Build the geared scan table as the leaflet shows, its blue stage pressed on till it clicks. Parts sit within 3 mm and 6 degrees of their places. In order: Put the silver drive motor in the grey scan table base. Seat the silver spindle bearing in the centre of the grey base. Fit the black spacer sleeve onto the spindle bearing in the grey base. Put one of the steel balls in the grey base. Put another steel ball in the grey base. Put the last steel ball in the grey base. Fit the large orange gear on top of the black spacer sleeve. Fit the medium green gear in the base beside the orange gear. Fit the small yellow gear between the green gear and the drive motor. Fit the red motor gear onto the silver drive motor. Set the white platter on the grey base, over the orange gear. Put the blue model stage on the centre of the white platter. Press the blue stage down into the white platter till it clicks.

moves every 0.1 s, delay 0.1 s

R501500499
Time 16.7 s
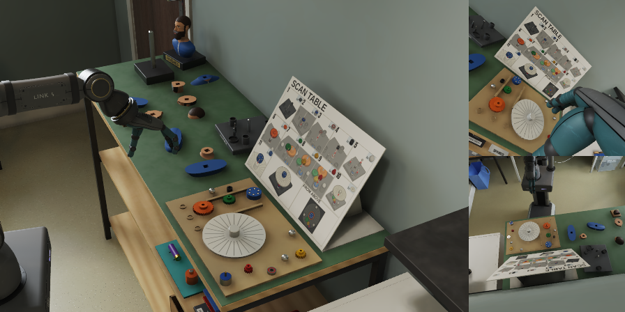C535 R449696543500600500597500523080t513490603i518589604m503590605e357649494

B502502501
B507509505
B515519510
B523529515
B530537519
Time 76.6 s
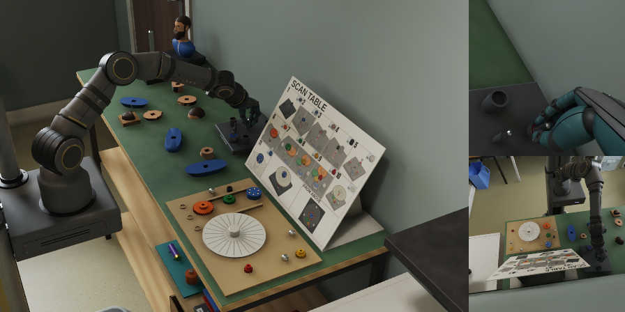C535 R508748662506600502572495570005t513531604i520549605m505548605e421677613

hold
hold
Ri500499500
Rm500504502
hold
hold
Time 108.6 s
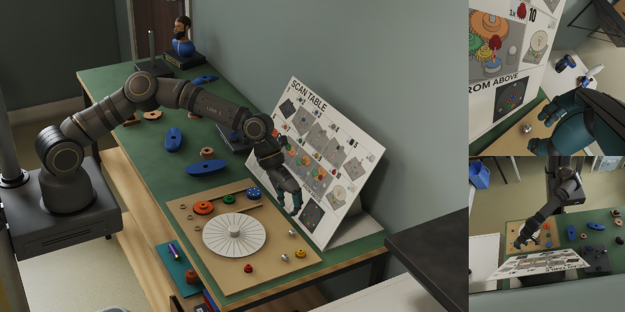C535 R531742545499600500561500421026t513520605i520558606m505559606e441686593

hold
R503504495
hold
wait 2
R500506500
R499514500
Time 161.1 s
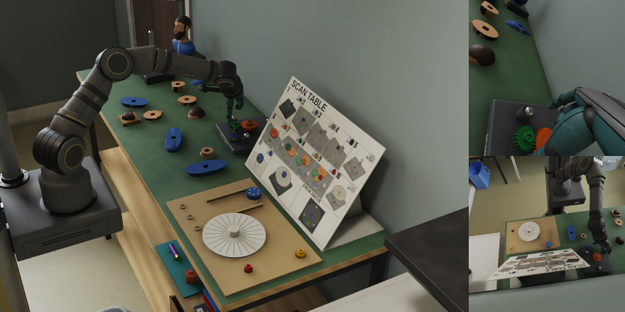C535 R497740663500600500537500593060t513490603i513589604m505536564e418674613

hold
hold
R499500493500502501500t500507501i500497501
R498500484500505501500t500510498i500492501
R497501471500509500500t500513493i500489496e488486494
R495501460500513500500t500513487i500488491e483480491
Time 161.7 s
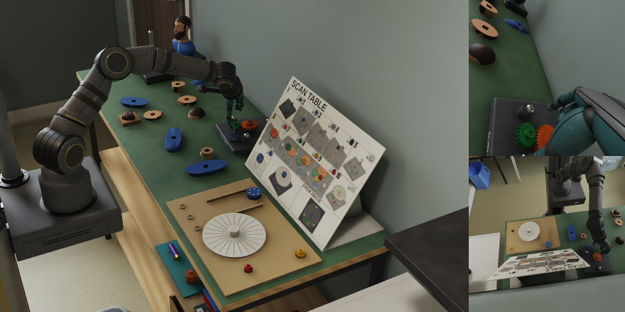C535 R496740660500600500541500591045t513501602i513580604m505537562e416672612

R494501447500518500500t500511489i500488487
R493501436500521500500t500511493i500490491
R493502428500524500500t500508497i500490495
R493503424500525500500t500501499i500498498
R495503423500526501500t500501500i500498500e483479476
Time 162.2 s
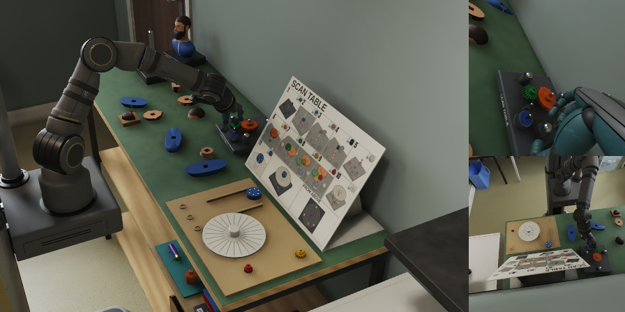C535 R494741639501600501561499579023t514515591i513564592m505537562e410664606

R497504422499526501500t500499500i500499500
R500503422499526501500t500502499i501496499m500500499
R503503423499526500500t500500499i500498500m501500500
R506503423499526500500i500499500m501500500
R510503423500526500500t500503500i500497500m500500499e505497490
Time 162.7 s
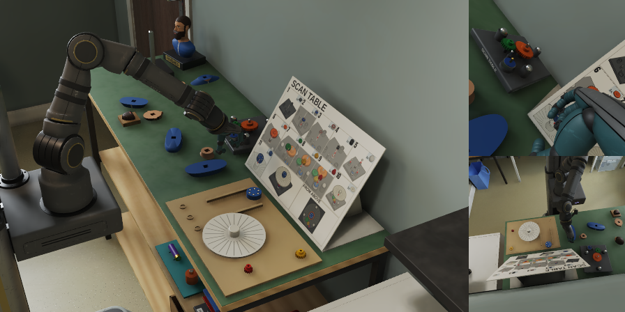C535 R494742607500600500586500551021t513515590i514562591m506537562e405657596

R514503424500526501500t500500501i500499500m499500500
R518504424500526500500t500502500i500498499
R522503426499526500500i500502500m500500501
R526503427499526500500t500501500
R529503428499526500500e535521505
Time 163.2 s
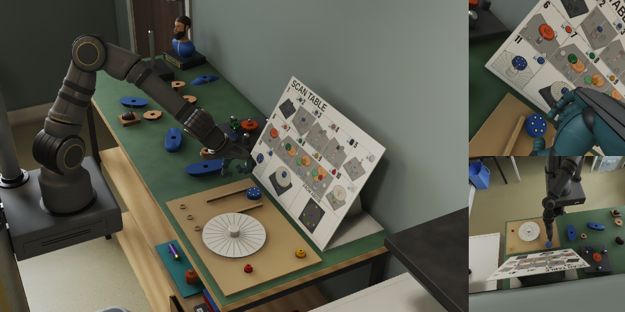C535 R500743581500600500597500523019t513517590i514561591m505537562e409658594

R533503430500526500500e540526505
R536503431500526500500e543531502
R539503433500526500500e545535497
R541503435499526500500e546540492
R543504436499526499500e546544487
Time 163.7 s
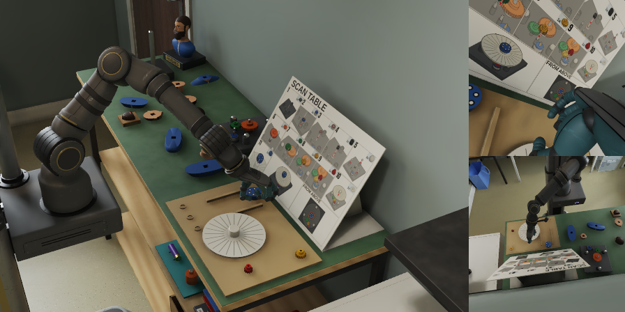C535 R514745553499600501599501485019t513518590i514562591m505537562e428670595

R545504438499526499500e545548482
R546506440500525499500e543551474
R543507446500523499500
R539509452500521499500
R530510463499517499500
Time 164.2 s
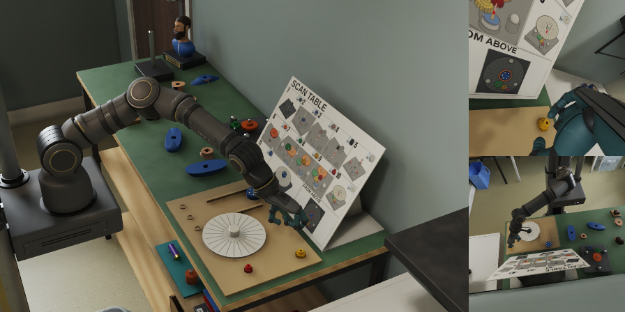C535 R530746532500600500590501457019t513518590i514562591m505537562e442685588

R523510473500513499500
R514507484
hold
hold
hold
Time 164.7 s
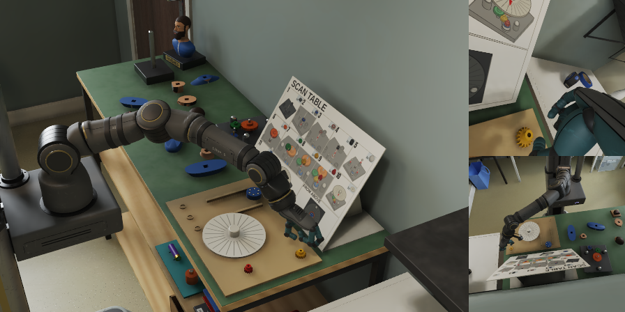C535 R537749523500600501583500445019t513518590i514562591m505537562e448697578

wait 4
R499500501
R499500502
hold
hold
hold
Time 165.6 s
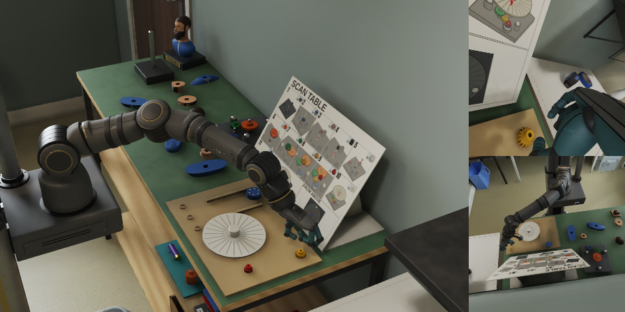C535 R537749524500600500583500445019t513518590i514562591m505537562e448696578

hold
R500506500
R500514500
R499523501
R499528501
R499526501
R500522500
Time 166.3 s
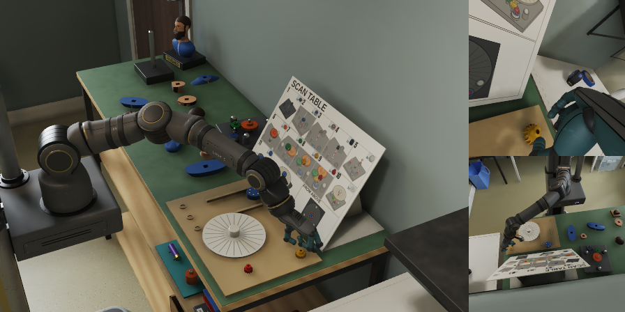C535 R537756524500600500583500445019t513518590i514562591m505537562e448699579

hold
R500507500
hold
hold
hold
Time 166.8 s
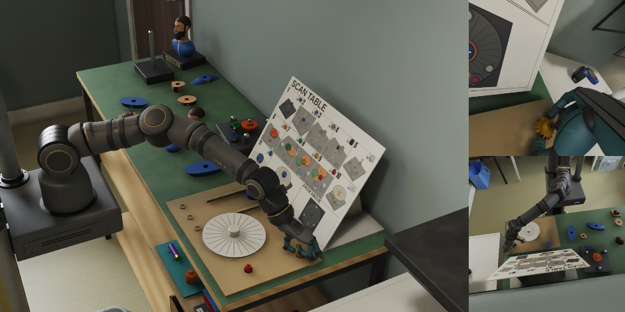C535 R537760524500600500583500445019t513518590i514562591m505537562e449700579

R500500500t501505500i500496501
hold
Ri501495500
Ri501495500
Ri500495500
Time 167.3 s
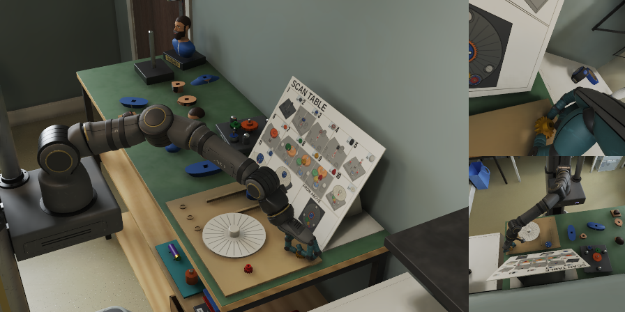C535 R537760524501600500583500445013t514522591i514558591m505537562e449700579

Rt500501500i500495500
Rt500502500i500497500
Rt500500499i500498499
Rt500503498i501496498m500500498
Rt500505497i501494497m500500497
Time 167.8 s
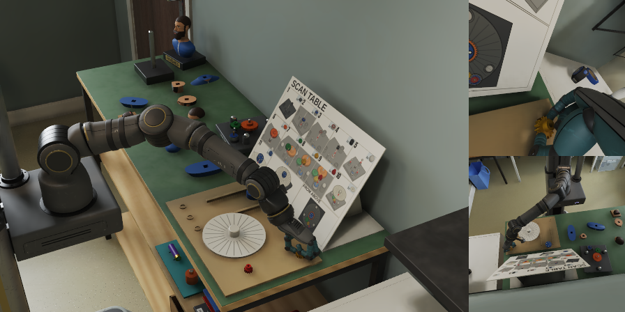C535 R537760524500600500583500445011t514522590i515555591m505537562e449700579

Ri501495498
Rt501506498i501493498m500500497
hold
Rm500500497
hold
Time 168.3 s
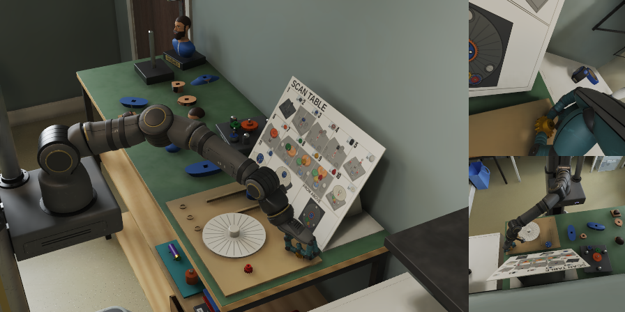C535 R537760524500600500583500445009t515524590i515554591m505537557e449700579

hold
R500493500t500506498m500500498
R499485502
R495475509e495489514
R488468520m500500498e491481526
R480467536e483473542
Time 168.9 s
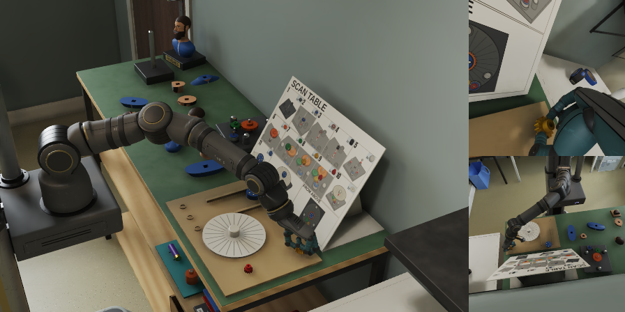C535 R536756525500600500583500445009t515524590i515554592m505537555e448699580

R472469549
R466476560
R463482566
R463488569e457479558
R463492571
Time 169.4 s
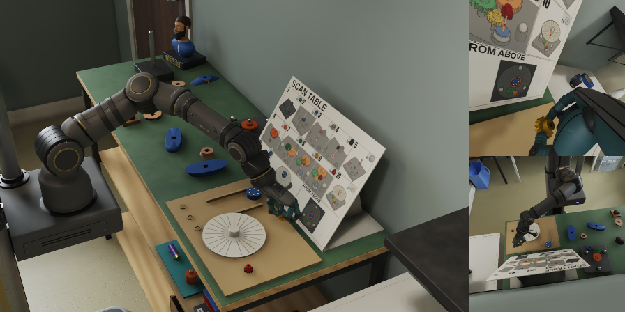C535 R525746544501600500583499445009t515524590i515554592m505537553e439687598

R465496572
R466498573499500501500
R468499574e452505546
R470499575e452510542
R473500575e453515538
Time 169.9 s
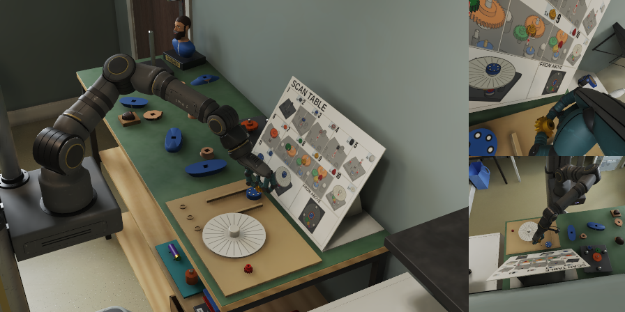C535 R511744575501600499583499445009t515524590i515554592m505537553e418684621

R476500576e455517533
R478500576e459520528
R480500577e462521524
R483500577e467522519
R485500578e473521515
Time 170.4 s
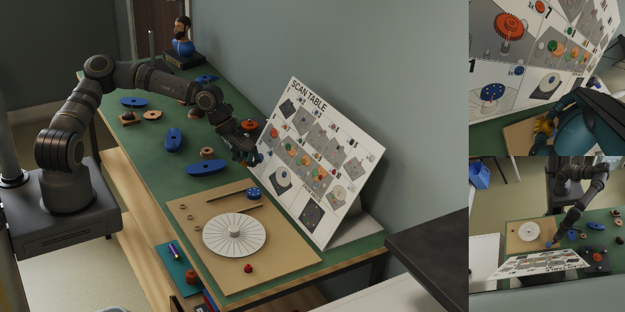C535 R502744604501600499583499445009t515524590i515554592m505537553e402692632

R487500578e479521512
R489500579500500500500e486520509
R491500579e493520507
R492500578e501519505
R493501572
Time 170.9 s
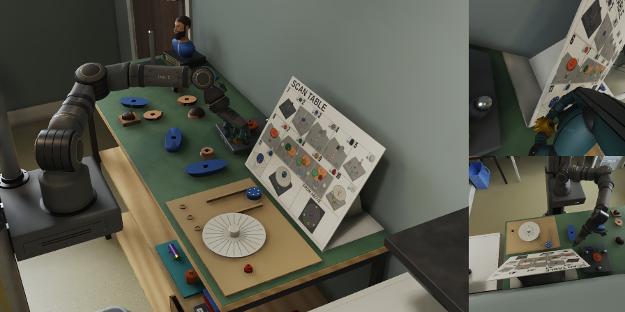C535 R498744631501600499583499445009t515524590i515554592m505537553e396698635

R494503564
R496506550
R498508536
R499507521
hold
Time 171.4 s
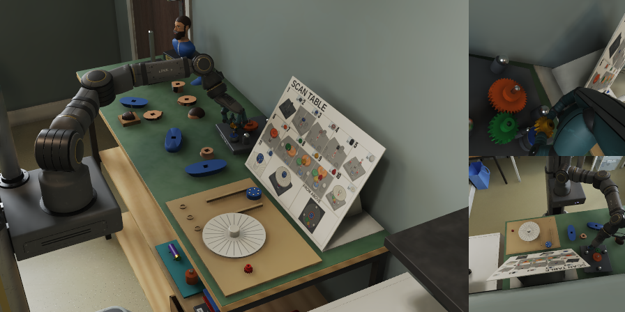C535 R496747654501600499583499445009t515524590i515554592m505537553e400704635

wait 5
R501499499
hold
R501499498
hold
hold
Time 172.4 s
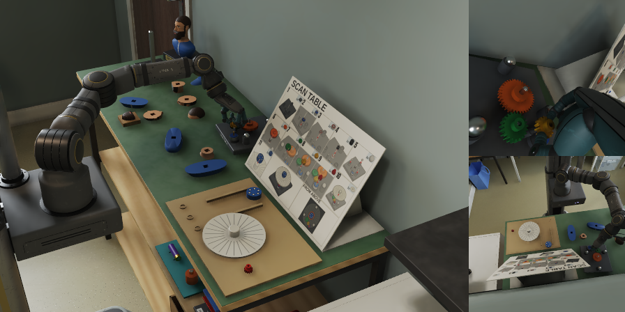C535 R496747654501600499583499445009t515524590i515554592m505537553e400704635

hold
R502502500
R502505501
R502507501
R501507500500499500500
R501505499500494499500
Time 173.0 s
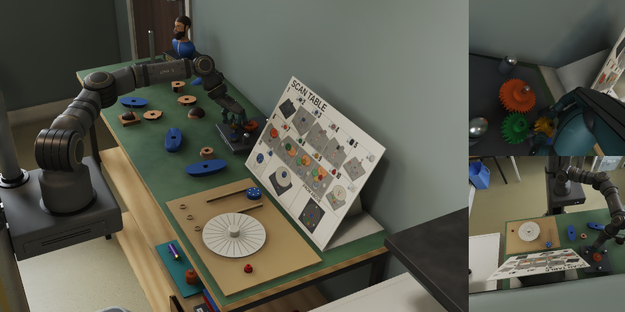C535 R496749655501600499583499445009t515524590i515554592m505537553e401705635

R501504499500489499500
R500503499500484500500
R501502499500482500500
R501502499500480500500e488492501
R501502499500480500500
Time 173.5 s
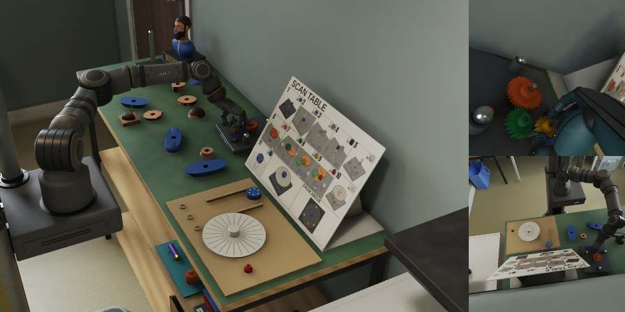C535 R496750655501600499592499461009t514524590i515554592m505537553e397703636

R501502499500480500500
R501502499500482500500
R501502499500486500500
hold
hold
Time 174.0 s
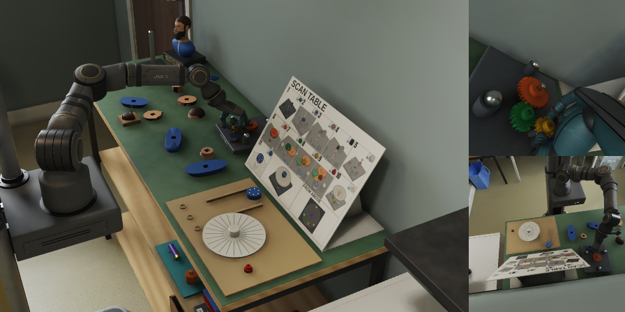C535 R497751655501600499598498482009t514524590i515554592m505537553e394699635

hold
hold
hold
R501503499
R501506499
hold
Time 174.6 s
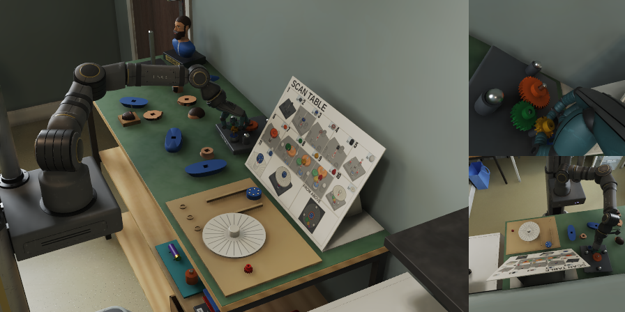C535 R497751655502600499599498483009t514524590i515554592m505537553e394699635

hold
hold
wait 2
Rt500503499i501496498
Rt500499500i500499500
Ri500501500
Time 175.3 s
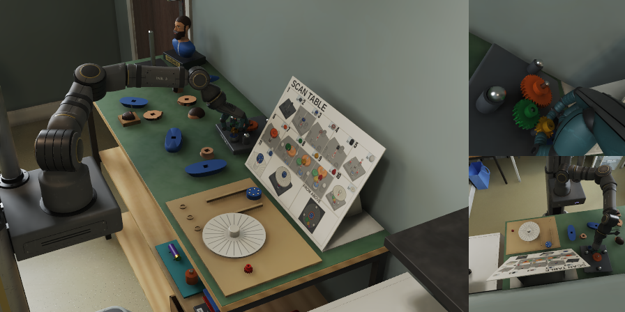C535 R497752655502600499599498483009t514523590i515554592m505537553e394699635

Rt500498500i500502500
Rt500498500i500503500
Rt499497500i499503500
Rt499497500i499503500
Rm500500502
Rt500499500i500502500m500500505
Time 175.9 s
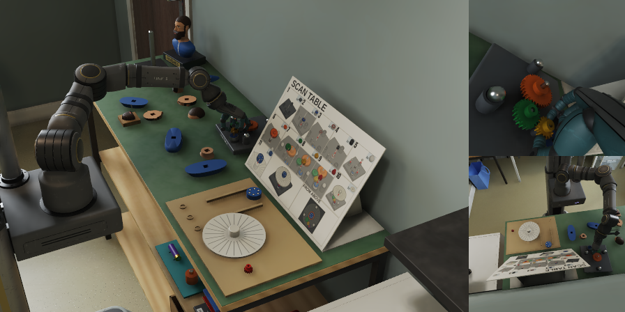C535 R497753655501600499599498483016t514519591i514559592m505537553e394699635

R500500499m500500505
R500496499t500501500m500500505
R500490499m500500504
R499483493m500500503
R497480481m500500502
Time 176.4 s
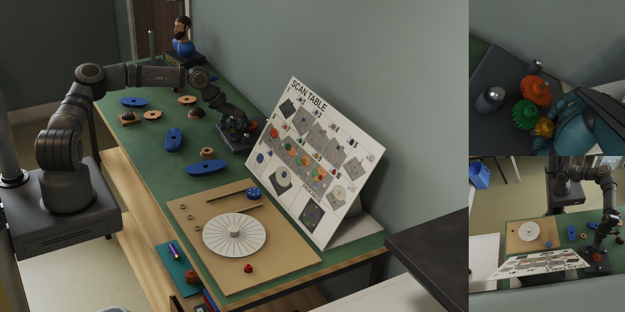C535 R497751655501600499599498483017t514519591i514560592m505537561e394698635

R495482464
R493487447501499500500m500500501e486473492
R491493435
R490497427500498501500
R490499424
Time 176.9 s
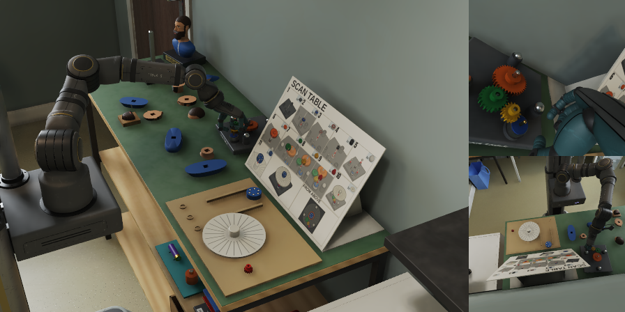C535 R494746639502600500599498484016t514519591i514560592m505537562e390688632

R490500423e501461478
R491501422499499501500e506460474
R493501422500498500500e512460470
R495501422e517459464
R497501422
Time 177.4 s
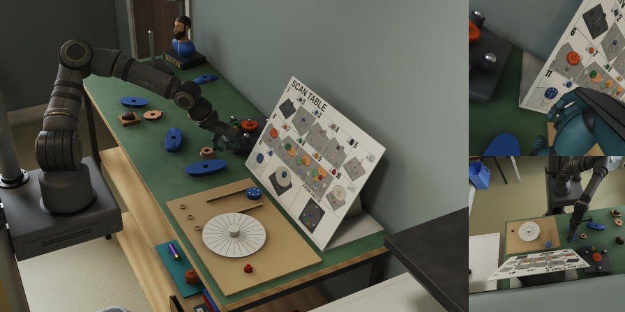C535 R491745613501600500599499486016t514519591i514560592m505537562e391675624

R499500422499499501500
R501500422499498501500
R503500422
R505500422e528479450
R507500423500498500500e529488456
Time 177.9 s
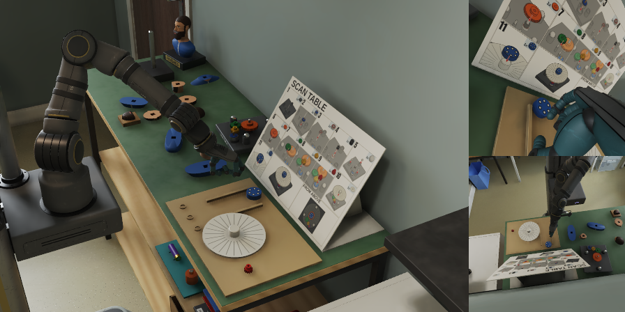C535 R491746581500600500599500488016t514519591i514560592m505537562e403659602

R509499423e532496464
R511499424500498500500e536503469
R512499423e539509473
R514499423e543515474
R515500423500499500500e545520473
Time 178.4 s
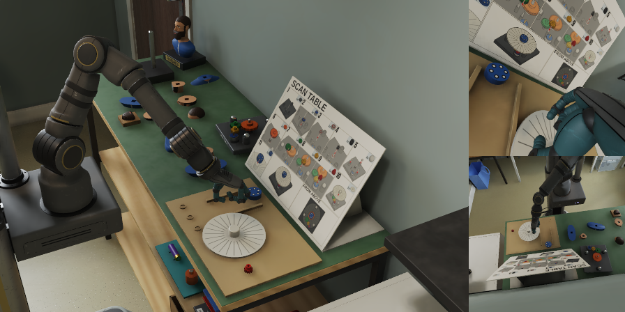C535 R495746552500600500600500491016t514519591i514560592m505537562e416660591

R517500424500498500500
R518501425
R517503429
R516505435499499500500
R513508447
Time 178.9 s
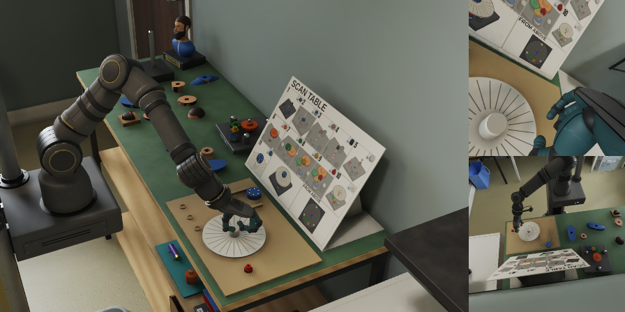C535 R502746524500600501600500493016t514519591i514560592m505537562e432669577

R510510460
R506510474
R504507486
hold
hold
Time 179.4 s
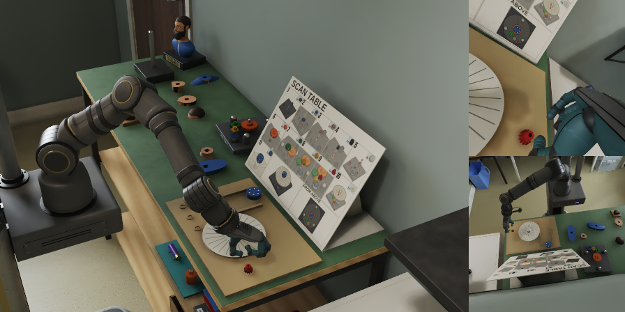C535 R505749510500600500600500493016t514519591i514560592m505537562e437675570

hold
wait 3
R500499502
hold
hold
hold
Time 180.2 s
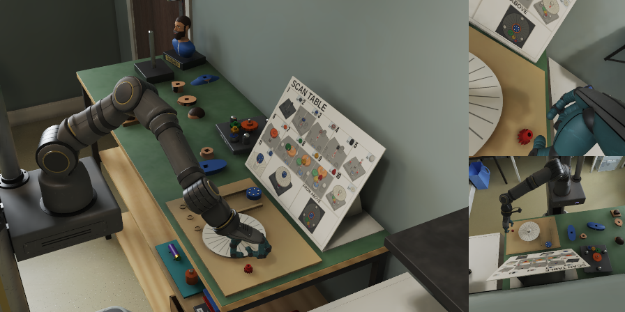C535 R505749511500600500600500493016t514519591i514560592m505537562e437675570

R500500500
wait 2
R499507500i500499500e504505500
R499514501
R499524501
R499529501
R499528500
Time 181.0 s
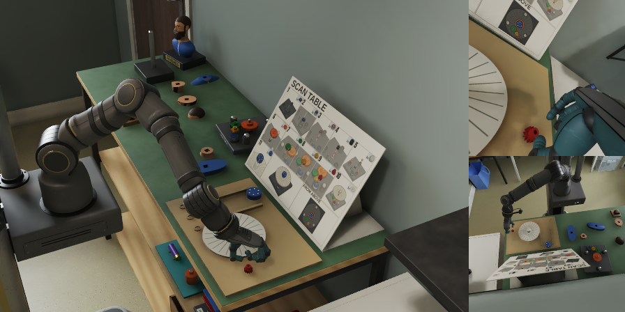C535 R505755511500600500600500493016t514519591i514559592m505537562e439677570

R500522500
R500514501
hold
hold
R500502500
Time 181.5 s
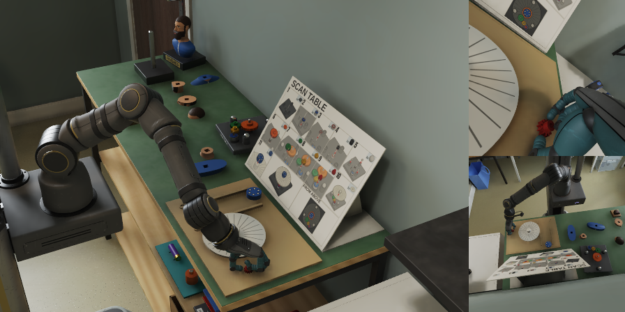C535 R505760511500600500600500493016t514519591i514559591m505537562e440679569

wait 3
Rt500503500i500498501
Rt501505500i501496501
Ri501495500
hold
Rt500502500i500495500
Ri500496501
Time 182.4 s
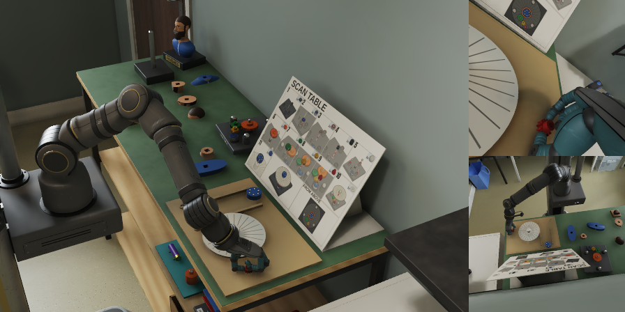C535 R505760511500600500600500493009t514524590i515555591m505537562e440679569

Rt500502500i500496501
Rt500503500i500495500
Rt500499500i500499500
Rt500501499i500498499m500500499
Rt501503498i501496498m500500497
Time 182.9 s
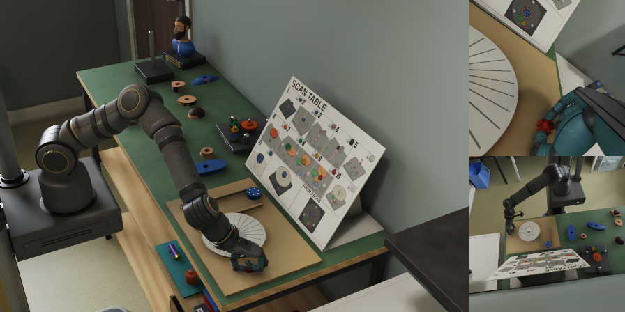C535 R505760511500600500600500493006t514525591i515552592m505537562e440679569

Rt501505498i501494498
Ri501495498m500500497
Rt501505498i501495498m500500497
hold
Rt500505498m500500497
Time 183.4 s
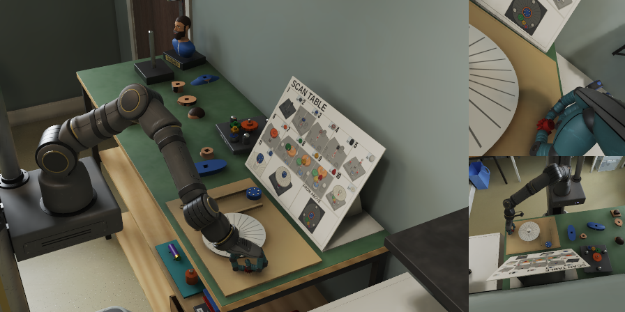C535 R505761511500600500600500493005t515526590i515551591m505537558e440679569

Ri501494498
hold
Rm500500498
R500500501
R500494501
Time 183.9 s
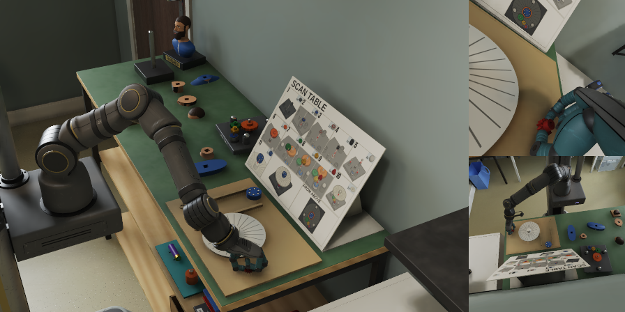C535 R505760511500600500600500493005t515526590i515551591m505537555e440679569

R500486502m500501499
R499475511
R499468522
R497467541e480474531
R497469556e473471539
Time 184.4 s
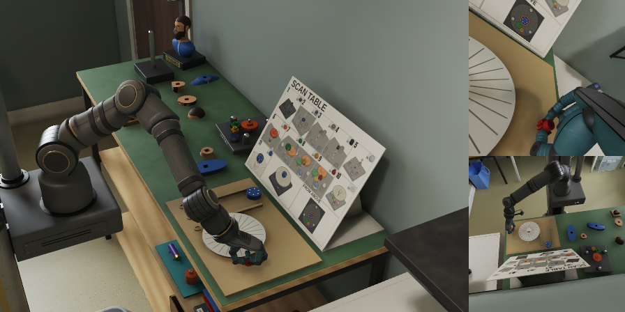C535 R505754514500600500600500493006t515526590i515551591m505538553e437674573

R496475569e468471543
R496481575e464473541
R495487578501499500500e462476538
R495492579e462480535
R495496580e463485533
